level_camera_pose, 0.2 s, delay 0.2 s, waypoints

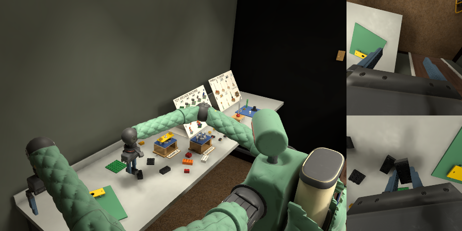R -212 926 1266, 0 100 0, -50 0 -87, 30. L -410 692 754, 0 100 0, -64 0 -77, 110. Base. Camera 1009, 1 43 90, 100 -2 0
R447731566500600500450500413030 L398673438500600500436500423110 B500500500

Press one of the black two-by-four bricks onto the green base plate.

R432734588500600500450500414018 B500501500
